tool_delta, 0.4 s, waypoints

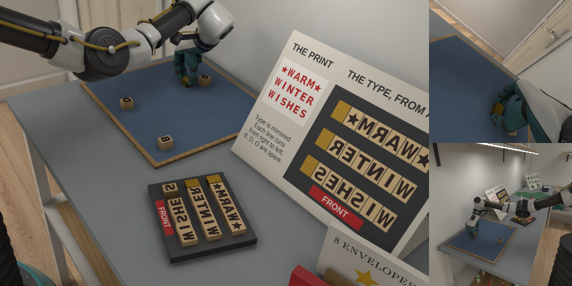R -42 603 1089, 0 100 0, -57 0 82, 23, tips 15 27 124, 23 65 125, 6 65 125, -10 40 65, -21 39 59. Base. Camera 635, 4 60 80, 100 -6 0

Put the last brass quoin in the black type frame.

R501500468500500503484t501514496i499494498m500493498r500500496l500500497 B500500500
